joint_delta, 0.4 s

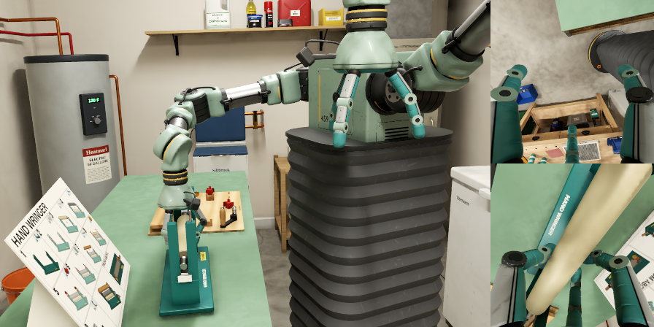R joints 82 18 -101 86 -123 91 -122, 517 -51 107, 0 1 -100, 97 -26 -1, 35, tips 0 -36 147, 14 15 142, -14 15 142. L joints 5 125 6 118 -84 99 -94, 318 412 426, 0 0 -100, 0 -100 0, 142, tips 0 82 147, 71 -41 147, -71 -41 147. Torso joints 502. Base. Camera 747 994 539, -36 -91 -22, -93 37 -3

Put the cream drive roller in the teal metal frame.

R490498497494496490502485t500524492i490486493m510486493 B500500500
